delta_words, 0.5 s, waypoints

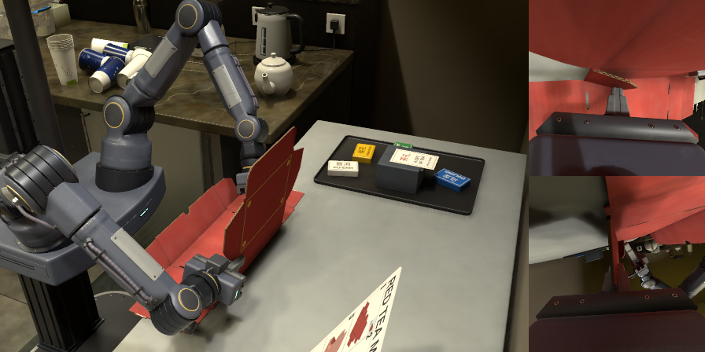R -78 727 880, 42 25 87, -87 -16 46, 3. L -29 764 1062, 8 84 -54, -52 -42 -74, 0. Base. Camera 796, -2 51 86, 100 3 0

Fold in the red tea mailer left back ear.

R down 1 tipaway 0 close 2 L left 5 up 3 away 36 tipnear 1 cw 1 tipleft 7 open 1 B500500500
